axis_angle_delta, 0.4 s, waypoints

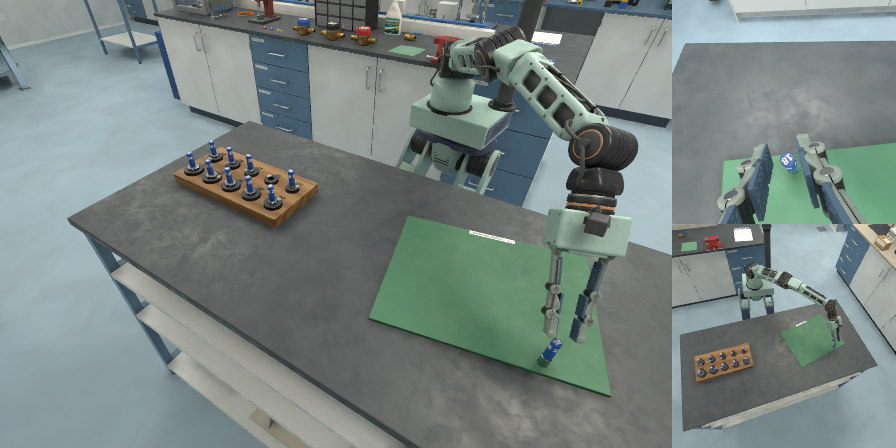R 679 549 113, 52 27 -81, 47 -88 1, 27. Base. Camera 1169 498 617, -57 -50 -65, -66 75 -1

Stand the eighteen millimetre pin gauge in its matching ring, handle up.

position: 0.1 0.2 -4.1; rotation: 0.74 -0.65 0.16 0.4
